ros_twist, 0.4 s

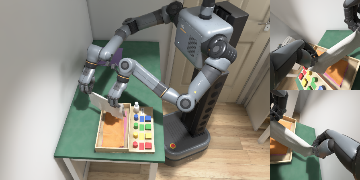R 700 -44 185, 0 1 -100, 80 60 0, 0, tips 18 46 120, 25 60 124, 6 61 124, -13 56 121. L 597 100 186, 0 2 -100, -80 -59 -1, 0, tips 17 -46 120, 25 -58 125, 6 -56 124, -13 -52 121. Base. Camera 769 825 1051, -26 -64 -72, -93 37 0

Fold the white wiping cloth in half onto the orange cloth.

right_twist: {linear: {x: 0.000, y: 0.003, z: 0.000}, angular: {x: 0.00, y: 0.00, z: -0.10}}
right_gripper: {position: 0.000}
right_thumb: {thumb_x: 0.000, thumb_y: 0.000, thumb_z: 0.000}
right_index: {index_x: 0.000, index_y: 0.000, index_z: 0.000}
right_middle: {middle_x: 0.000, middle_y: 0.000, middle_z: 0.000}
right_ring: {ring_x: 0.000, ring_y: 0.000, ring_z: 0.000}
left_twist: {linear: {x: 0.024, y: 0.009, z: -0.001}, angular: {x: 0.00, y: 0.00, z: -0.16}}
left_gripper: {position: 0.000}
left_thumb: {thumb_x: 0.000, thumb_y: 0.000, thumb_z: 0.000}
left_index: {index_x: 0.000, index_y: 0.000, index_z: 0.000}
left_middle: {middle_x: 0.000, middle_y: 0.000, middle_z: 0.000}
left_ring: {ring_x: 0.000, ring_y: 0.000, ring_z: 0.000}
cmd_vel: {linear: {x: 0.000, y: 0.000}, angular: {z: 0.000}}
